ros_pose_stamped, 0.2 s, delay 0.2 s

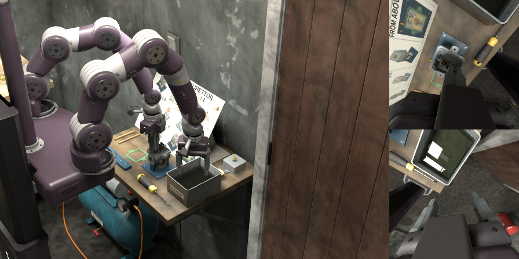R 372 -271 184, 1 0 -100, 70 -71 0, 79. L 405 1 117, 0 -1 -100, -95 -30 0, 6. Base. Camera -500 -1341 1255, 53 64 -55, 77 -63 0
right_pose: {position: {x: 0.3723, y: -0.2713, z: 0.1836}, orientation: {x: 0.925, y: 0.381, z: 0.003, w: 0.001}}
right_gripper: {position: 0.0795}
left_pose: {position: {x: 0.4050, y: 0.0009, z: 0.1175}, orientation: {x: 0.807, y: -0.591, z: 0.004, w: 0.004}}
left_gripper: {position: 0.0056}
base: {forward: 0.0000, left: 0.0000, turn_left: 0.000}

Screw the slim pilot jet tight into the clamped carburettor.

right_pose: {position: {x: 0.3722, y: -0.2713, z: 0.1836}, orientation: {x: 0.925, y: 0.381, z: 0.003, w: 0.002}}
left_pose: {position: {x: 0.4053, y: 0.0007, z: 0.1177}, orientation: {x: 0.720, y: -0.694, z: 0.002, w: 0.004}}
left_gripper: {position: 0.0000}
base: {forward: 0.0001, left: 0.0001, turn_left: 0.000}
